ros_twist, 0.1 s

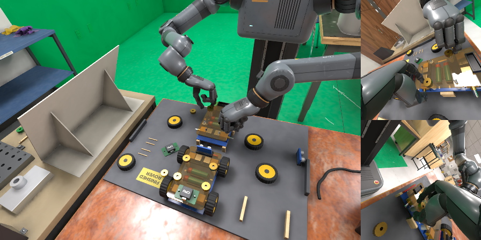R 461 -119 85, 21 21 -95, -43 90 11, 11, tips 19 27 123, 25 67 125, 6 44 75, -13 41 67. L 537 11 85, 1 -3 -100, -60 80 -3, 12, tips 15 -27 123, 25 -67 125, 6 -44 74, -13 -41 67. Camera 991 162 595, -56 -45 -69, -53 84 -12

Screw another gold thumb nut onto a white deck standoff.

right_twist: {linear: {x: 0.026, y: 0.048, z: 0.002}, angular: {x: 0.00, y: 0.00, z: 0.00}}
right_gripper: {position: 0.012}
right_thumb: {thumb_x: -0.011, thumb_y: -0.020, thumb_z: -0.002}
right_index: {index_x: 0.000, index_y: 0.000, index_z: 0.000}
right_middle: {middle_x: 0.000, middle_y: 0.000, middle_z: 0.000}
right_ring: {ring_x: 0.000, ring_y: 0.000, ring_z: 0.000}
left_twist: {linear: {x: -0.040, y: -0.041, z: 0.000}, angular: {x: 0.00, y: 0.00, z: 0.00}}
left_gripper: {position: 0.012}
left_thumb: {thumb_x: 0.000, thumb_y: 0.011, thumb_z: 0.007}
left_index: {index_x: 0.000, index_y: 0.000, index_z: 0.000}
left_middle: {middle_x: 0.000, middle_y: 0.000, middle_z: 0.000}
left_ring: {ring_x: 0.000, ring_y: 0.000, ring_z: 0.000}
